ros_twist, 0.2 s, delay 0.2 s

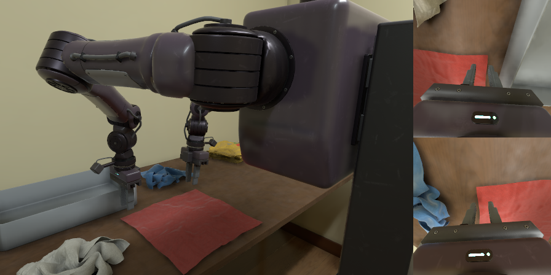R 547 -122 857, -1 13 -99, -100 -2 0, 28. L 539 150 857, 0 -2 -100, 100 2 0, 28. Base. Camera -186 503 1271, 70 -67 -25, -69 -73 2

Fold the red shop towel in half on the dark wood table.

right_twist: {linear: {x: 0.002, y: -0.006, z: -0.020}, angular: {x: 0.00, y: 0.00, z: 0.00}}
right_gripper: {position: 0.028}
left_twist: {linear: {x: 0.003, y: 0.002, z: -0.022}, angular: {x: 0.00, y: 0.00, z: 0.00}}
left_gripper: {position: 0.028}
cmd_vel: {linear: {x: 0.000, y: 0.000}, angular: {z: 0.00}}
